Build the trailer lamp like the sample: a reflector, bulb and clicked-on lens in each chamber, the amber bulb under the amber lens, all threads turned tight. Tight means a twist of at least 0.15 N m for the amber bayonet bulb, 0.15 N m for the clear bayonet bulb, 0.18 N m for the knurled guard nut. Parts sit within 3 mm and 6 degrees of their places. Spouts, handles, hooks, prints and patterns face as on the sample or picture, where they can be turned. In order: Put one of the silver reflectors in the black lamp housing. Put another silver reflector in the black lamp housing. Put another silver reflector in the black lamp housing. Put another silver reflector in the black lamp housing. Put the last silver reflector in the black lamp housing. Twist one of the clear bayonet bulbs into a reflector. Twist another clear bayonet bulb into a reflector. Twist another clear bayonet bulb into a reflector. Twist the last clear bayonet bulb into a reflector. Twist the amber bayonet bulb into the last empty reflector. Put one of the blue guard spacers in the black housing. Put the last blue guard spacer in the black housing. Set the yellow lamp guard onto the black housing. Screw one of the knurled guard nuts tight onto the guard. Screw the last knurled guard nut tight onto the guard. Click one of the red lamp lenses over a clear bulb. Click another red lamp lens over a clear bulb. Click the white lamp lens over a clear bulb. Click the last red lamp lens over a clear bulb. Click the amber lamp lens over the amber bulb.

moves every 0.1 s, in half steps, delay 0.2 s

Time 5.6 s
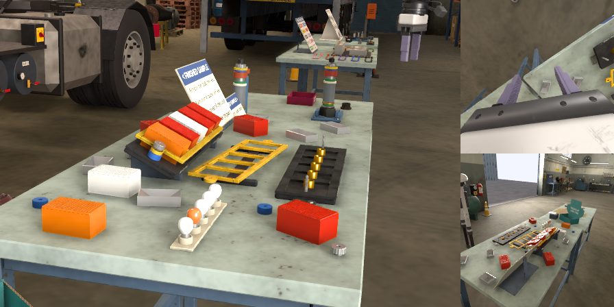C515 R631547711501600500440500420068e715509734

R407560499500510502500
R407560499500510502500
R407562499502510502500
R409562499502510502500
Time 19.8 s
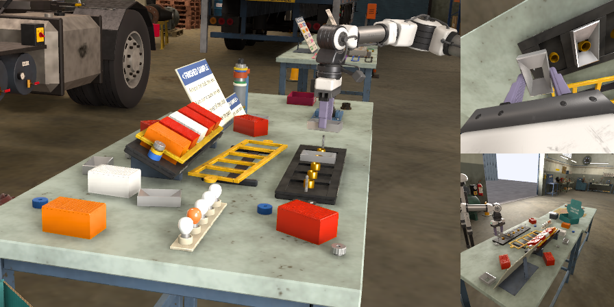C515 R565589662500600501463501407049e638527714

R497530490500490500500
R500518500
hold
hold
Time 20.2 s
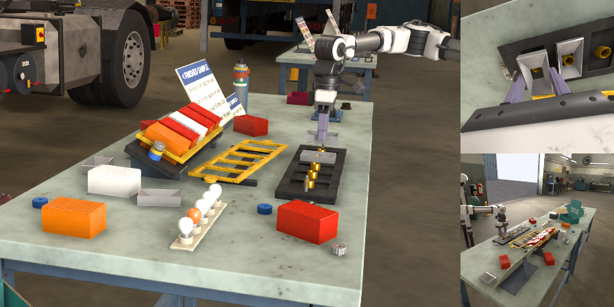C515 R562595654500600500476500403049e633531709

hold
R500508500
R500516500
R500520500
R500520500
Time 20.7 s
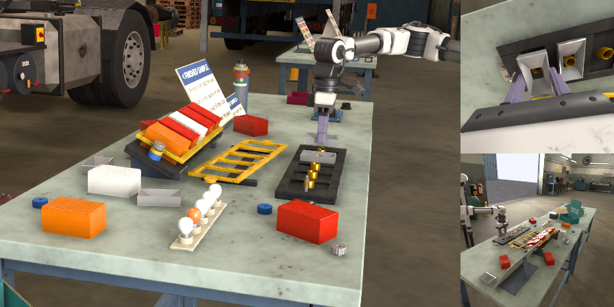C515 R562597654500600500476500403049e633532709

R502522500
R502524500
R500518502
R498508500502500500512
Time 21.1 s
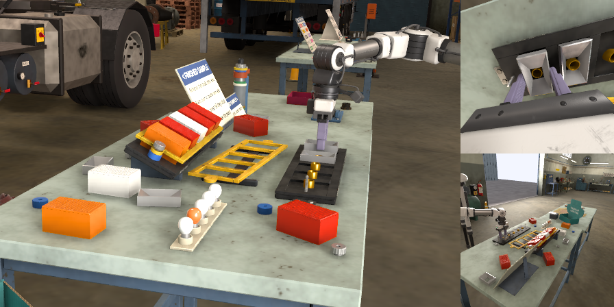C515 R562601654500600500476500403049e632534710

R500502500
hold
hold
hold
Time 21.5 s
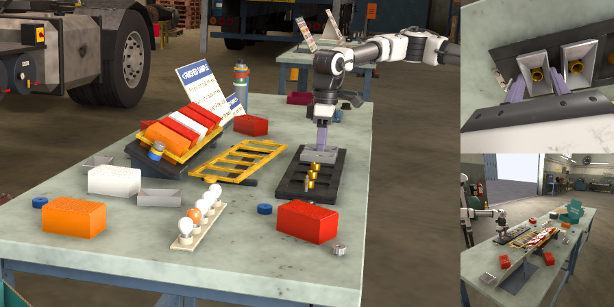C515 R562604654500600501476501403052e632535709

hold
R500482500
R500460500
R500436500
R500418500
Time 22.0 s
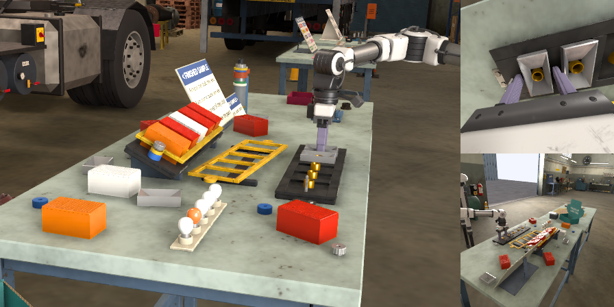C515 R562603654500600501476501403061e632534710

R500416500
R502426498500498500500
R500444500
R500464500
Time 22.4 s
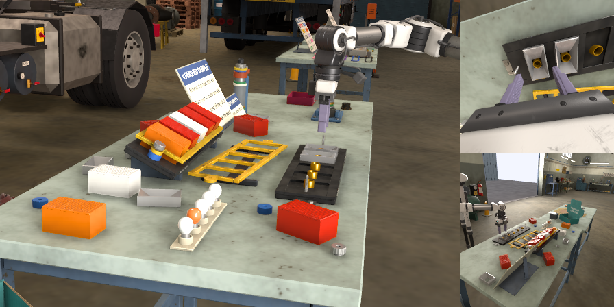C515 R562587654500600501476501403061e633526709

R500484500
hold
R500500500
hold
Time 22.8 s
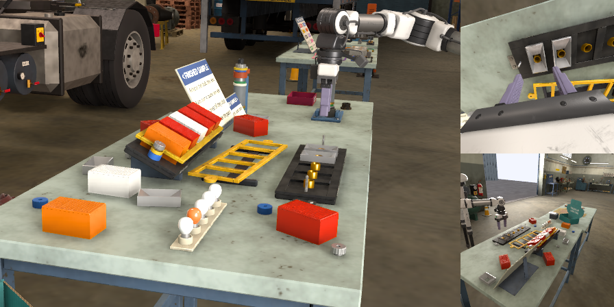C515 R562578654500600501477501403061e634523708

hold
B505502503
B513506508
B523511513
R496504500 B532516518
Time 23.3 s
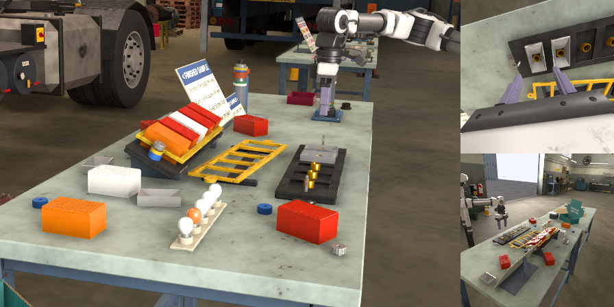C515 R561577653499600501477501403061e633523708

B540520523
B547523527
B553526530
B556528532
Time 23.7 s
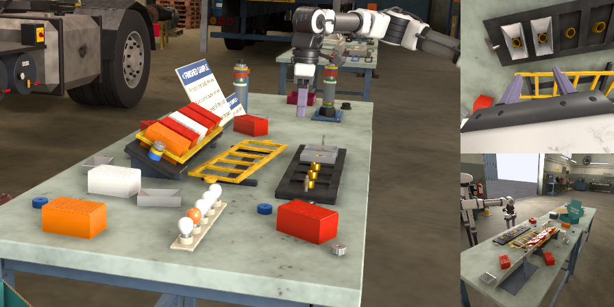C515 R546578645500600501482501402061e614522703

B559530534
B560531535
B560530535
B558529534
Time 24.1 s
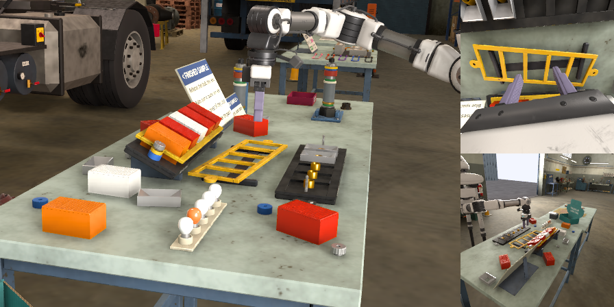C515 R517578627500600501492501400061e580522692

B554527532
B550525529
B544522525
B537518521
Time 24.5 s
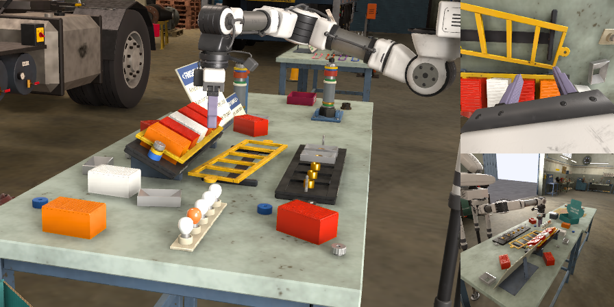C515 R486578603500600501503501400061e545522676

B528514517
B520510512
B511505506
hold
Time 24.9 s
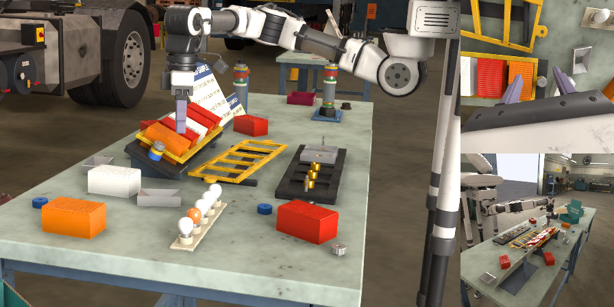C515 R472578590500600501509501400061e523522664

hold
hold
hold
hold
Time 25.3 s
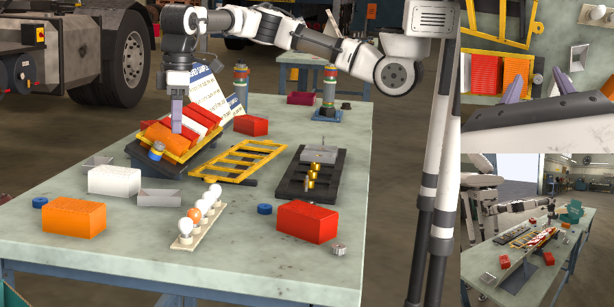C515 R470578587499600501510501400061e520522662

hold
hold
R491496505500508500507
R481490510500518498500
R472482515500526496500
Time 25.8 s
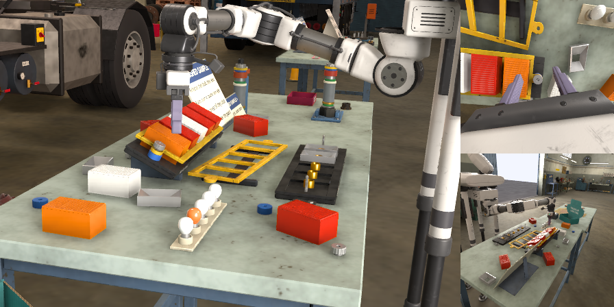C515 R470578587499600501510501400061e520522662

R466478518500532496500
R462478518498536498500
R461482520498536498500
R461484520498536496500
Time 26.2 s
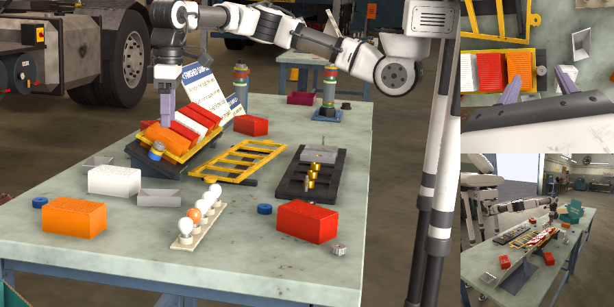C515 R464574590502600501492501400068e520521660

R459486519498536496500
R457490521498536498500
R457494523498536498500
R457496521498536496500
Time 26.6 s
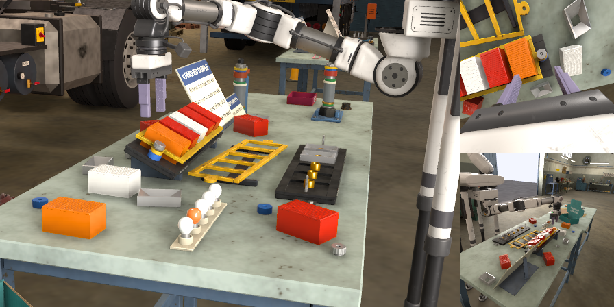C515 R456571595504600499465500406068e519521657

R457500519498536498500
R460504517498536498500
R464508518498536498500
R466514514498536498500
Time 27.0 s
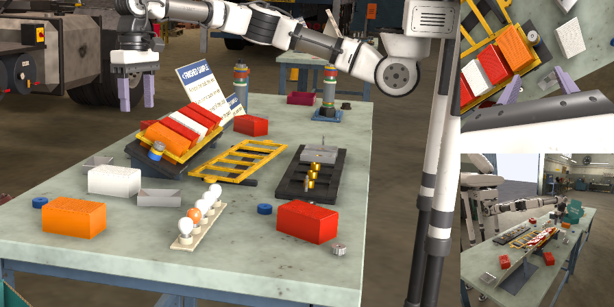C515 R447570599506600496441500420068e517522652

R468520514498536498500
R468526514496536498500
R468530514496536500500
R468536514498536500500
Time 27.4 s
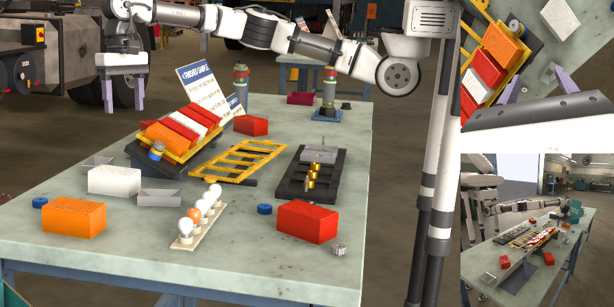C515 R439573603507600493421501439068e515525647

R470540513498534500500
R473544511496534500500
R472546513496536500500
R475546511496536500500
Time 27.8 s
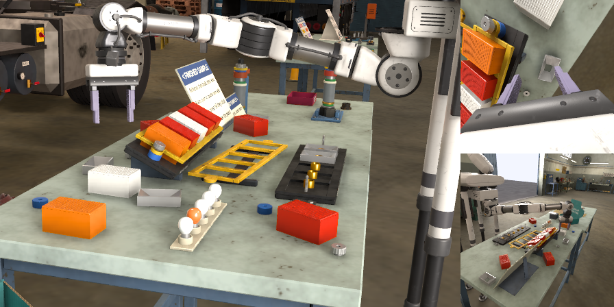C515 R433579606506599490409501459068e514530644

R477542509496536500500
R477540509496534500500
R479538510496532500500
R483530506498526500500
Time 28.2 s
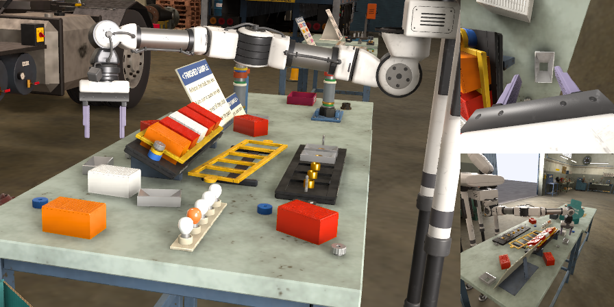C515 R427590608502599485401501489068e512536643

R487518505498516500500
R494510501500508502500
hold
R500498502500500500500
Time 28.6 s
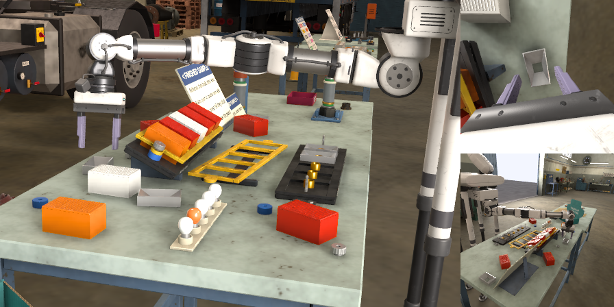C515 R423597610500599483400501508068e512540640

R500498500
hold
hold
hold
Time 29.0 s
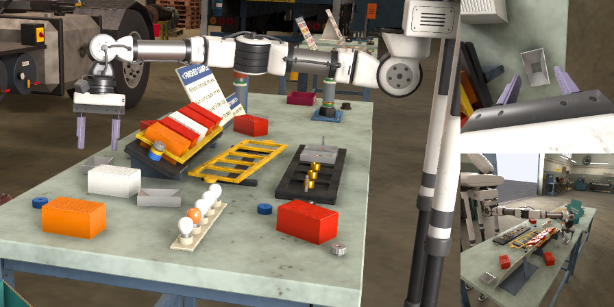C515 R423597610499599483400500509068e512540641

R502512498
R504526498
R502534498
R500534498
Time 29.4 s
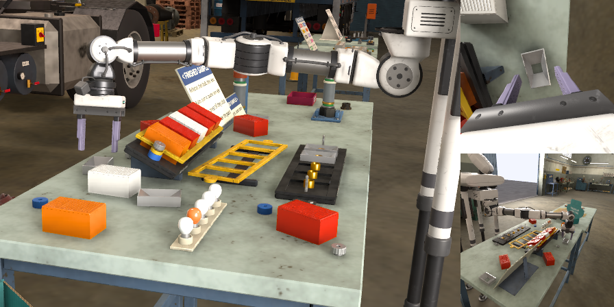C515 R424599610499599483400500509068e512540641

R500530498
R500526498
R500514500
hold
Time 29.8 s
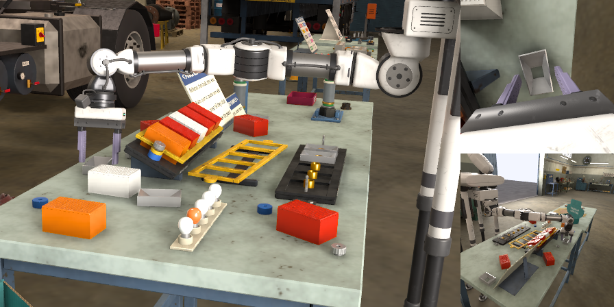C515 R424606609499599483400501509068e512544642

hold
R500500500500500500478
hold
hold
hold
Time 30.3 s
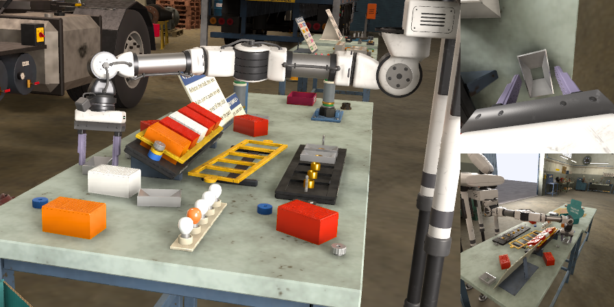C515 R424607609499599483400500509068e512544642

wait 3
R500500500500500500496
hold
hold
R500482500
R504460498500498500500
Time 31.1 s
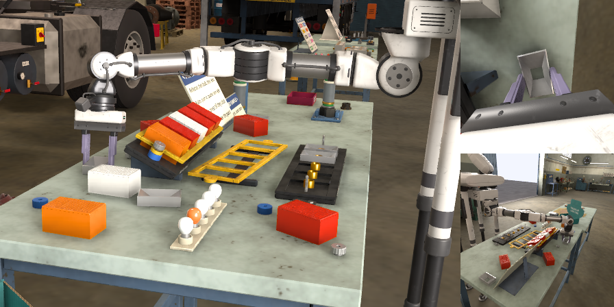C515 R424607609499599483400500509049e512545642

R519436496500490500500
R533422494500482500500
R545414491500476500500
R552412488500474500500
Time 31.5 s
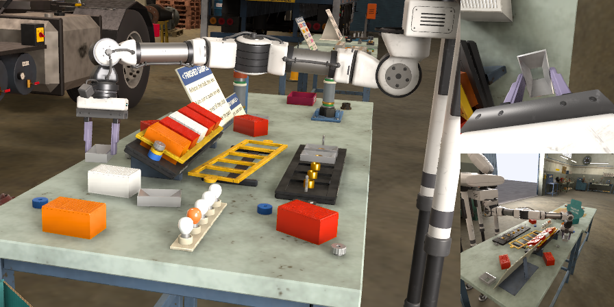C515 R425599609499599483400500506049e512540645

R556412488500472500500
R558412487500470498500
R566420486500468498500
R575432483500466498500e526454535
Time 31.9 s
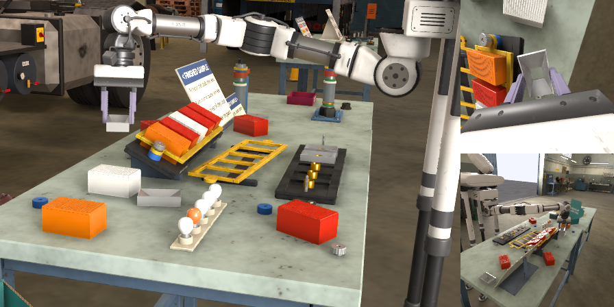C515 R437578606502599484401499484049e516529655

R587454482500466498500
R597476479500466498500
R601500478498466498500
R601518478498468498500
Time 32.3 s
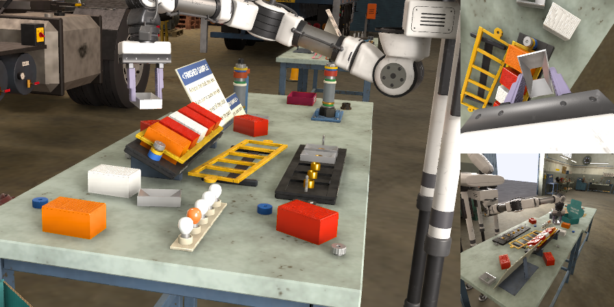C515 R452566603506599485407500463049e521520663

R597530479500470498500
R597536479500472498500
R597540479500472498500
R595540479500472498500
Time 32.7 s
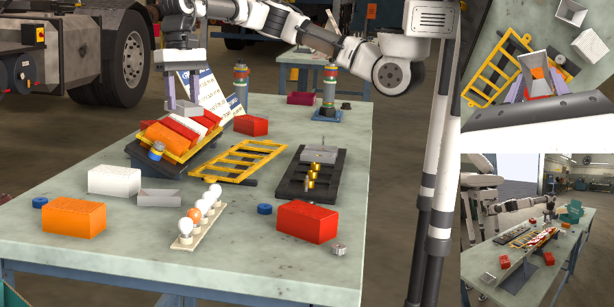C515 R473568598510599487419500442049e527519673

R595538479498472498500
R595538479498472500500
R595538479500472500500
R595538479500472498500e500508504
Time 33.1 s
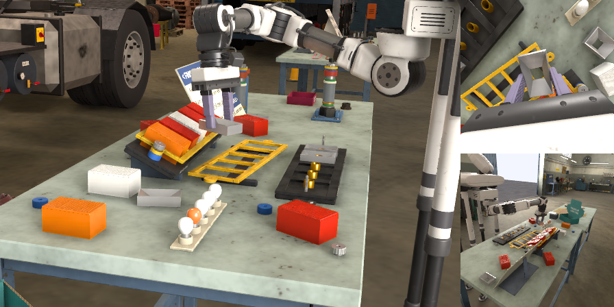C515 R497577593513599489435500424049e529522679

R595538479500472498500
R595538479500474498500
R597538481500474498500
R595536481500472500500
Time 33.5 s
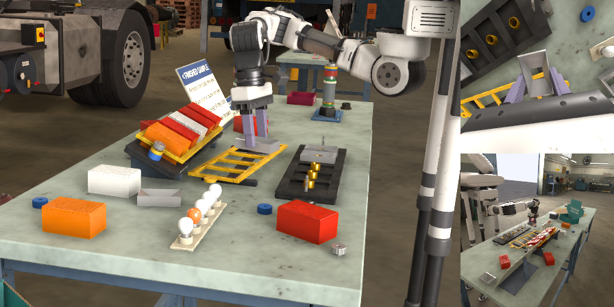C515 R518586588515599493452501412049e529524680

R587532482500474500500
R574530485500478498500
R556522488500484498500
R537514492498490500500
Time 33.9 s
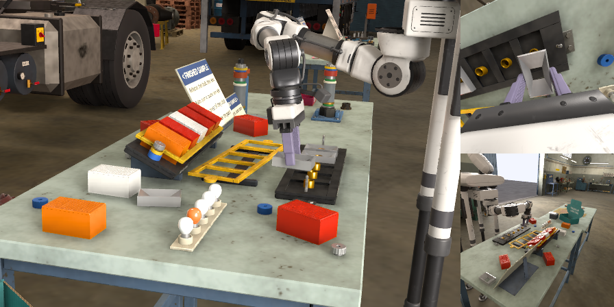C515 R535592584516599495468501405049e526526677

R519506496
R504502498500498500500
hold
hold
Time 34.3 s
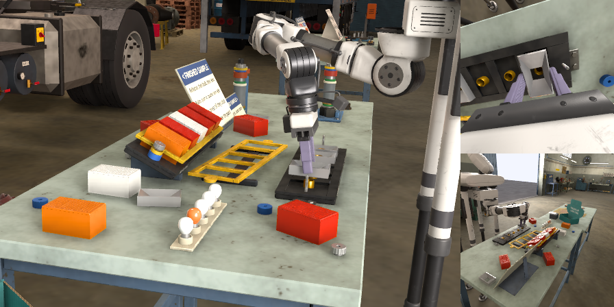C515 R544596582517599496477500403049e524528673

R500506498
R499514494500500498500
R499518494
R500520498
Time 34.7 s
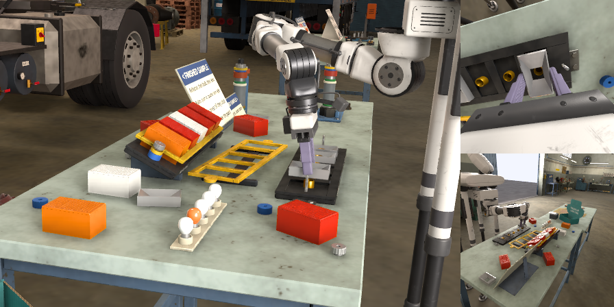C515 R544597582517598497477501403049e523528673

R500522500
R500524500
R500518500
R500508500500500500512
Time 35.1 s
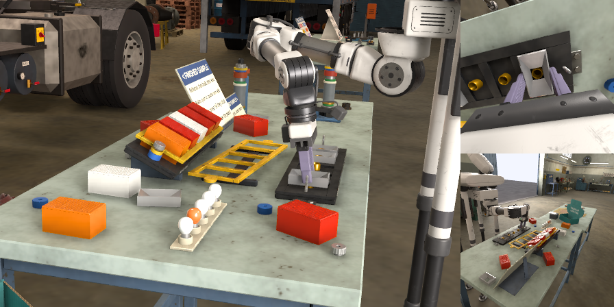C515 R544602581518598497477501403049e522530672

hold
hold
hold
hold
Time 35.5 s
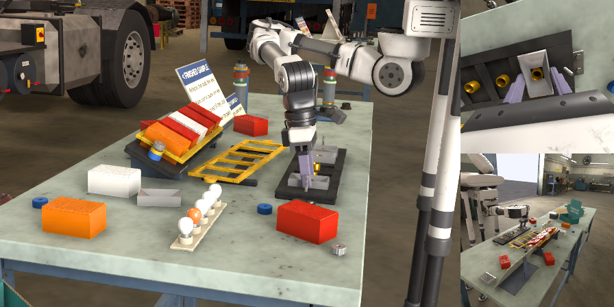C515 R544603581518598497477501403052e522532672

hold
R500480502
R499462506500502500507
R497460526500514502500
R494468548500526502500
